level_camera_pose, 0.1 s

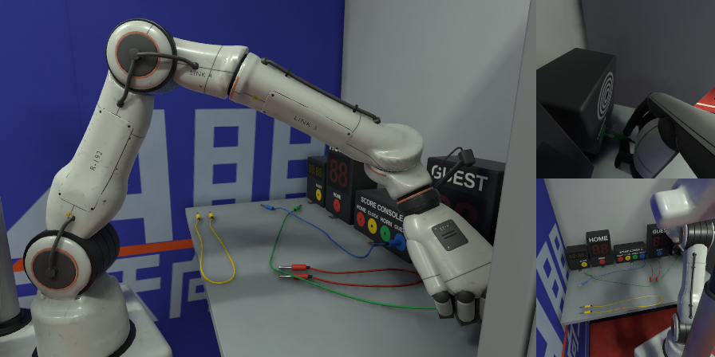R 338 331 486, 38 90 21, 15 16 -98, 0, tips 25 50 155, 26 78 156, 9 65 89, -15 61 79, -31 60 72. Base. Camera 363, 0 22 98, 100 0 0
R584583372538590521515516402000t500500500i500500500m500500500r500500500l500500500 B500500500

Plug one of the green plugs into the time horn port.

R585583372538590521515516402000t501514493i502488494m500499502r500499501l501499501
